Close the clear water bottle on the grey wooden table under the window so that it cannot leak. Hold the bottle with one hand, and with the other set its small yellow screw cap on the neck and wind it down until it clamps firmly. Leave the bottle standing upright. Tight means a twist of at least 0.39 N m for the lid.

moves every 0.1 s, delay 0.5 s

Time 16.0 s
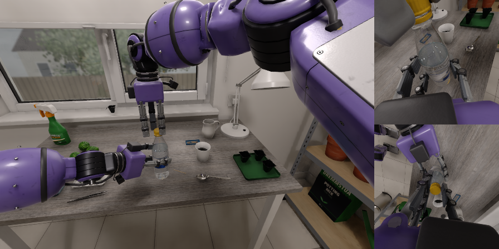C529 R473566365500600499481501598029e534494308 L477599366563542565572501430058e381545270

hold
hold
hold
R500499499500501501500
R500498499
R501489499
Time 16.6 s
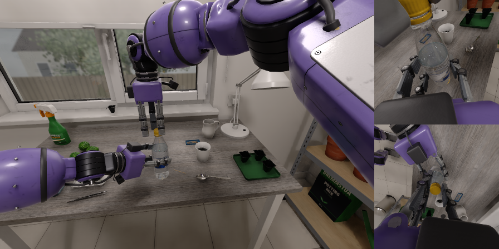C529 R473566366501600500485500599037e534495308 L477599366562543566573500432058e381546270

R502478499
R506469496
R512466492 L500499500
R518468489e523486495 L500496503
R523473487e530491498 L499492507500499500500
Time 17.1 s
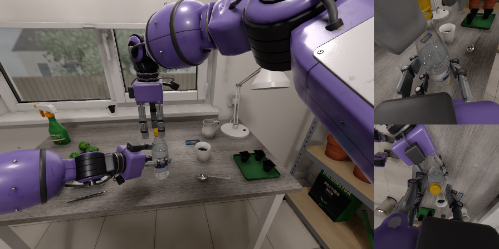C529 R473566365500600500486500599054e535494308 L477599366562543566573500432058e381547269

R525481487e532495499 L497490516500497500500
R522487487e530498499 L495490525500494500500
R517493489e523500500 L493492536501492500500
R513497492e516501500 L491495544501490500500
R507499497e508501500 L490498547500489500500
